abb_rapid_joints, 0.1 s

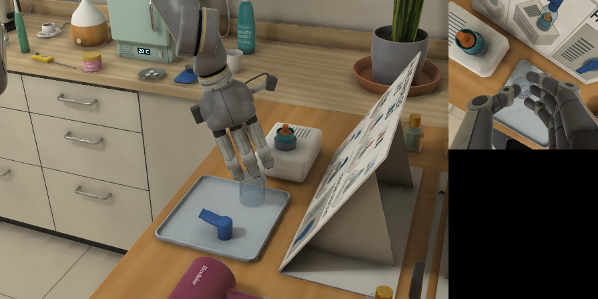R joints -44 74 -61 122 97 55 0, 571 -104 93, 31 -13 -94, -20 -98 6, 16, tips 0 -16 174, 30 13 175, 0 23 178, -30 13 175. Torso joints 895. Camera 228 -999 690, 26 82 -51, 95 -32 -3
MoveAbsJ [-43.8,74.2,-60.9,121.6,97.3,54.7,-0.3], vmax, fine, tool0;
g_MoveTo 15.8;
Set_thumb [0.0,-16.4,173.5];
Set_index [30.3,13.3,175.1];
Set_middle [0.0,22.8,178.2];
Set_ring [-30.3,13.2,175.2];
Set_torso [894.7];

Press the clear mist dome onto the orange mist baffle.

MoveAbsJ [-43.8,74.1,-61.0,121.6,97.1,54.7,-0.2], vmax, fine, tool0;
g_MoveTo 0.2;
Set_thumb [0.0,5.3,162.8];
Set_index [30.3,5.9,172.4];
Set_middle [0.0,1.8,171.2];
Set_ring [-30.3,4.9,172.5];
